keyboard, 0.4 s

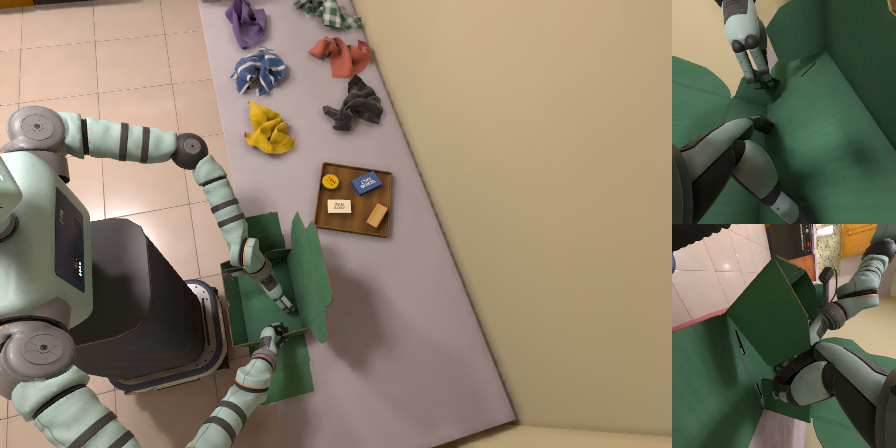R -26 1139 177, 54 82 20, -24 -9 97, 0, tips 10 34 104, 18 43 105, 3 44 105. L -54 1183 304, 13 99 10, -67 2 74, 81, tips 13 32 89, 18 -110 90, 4 -111 91. Base. Camera 1180, 9 91 41, 99 -10 0

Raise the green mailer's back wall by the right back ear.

R> a1 f1 w1 thumb 1 0 0 L> middle -1 1 0
